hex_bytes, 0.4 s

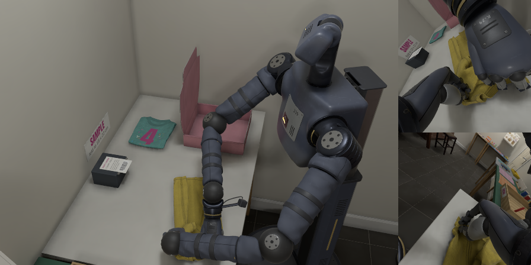R 64 1247 860, 9 100 -2, -15 -1 -99, 0, tips 15 36 124, 22 50 126, 8 51 126, -12 47 121, -28 49 109. L -59 1246 868, 8 100 1, 10 0 -99, 0, tips 12 -42 124, 22 -50 126, 2 -51 124, -13 -47 121, -28 -49 109. Base. Camera 1264, 0 63 77, 100 0 0

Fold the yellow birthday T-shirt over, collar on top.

7FF7FF7BA80D7F981DFFF8008008008008008007FC7F17FB8008008008008008007FB7FC7CB806811804FFF800800800800800800800800800800800800800800800800800800
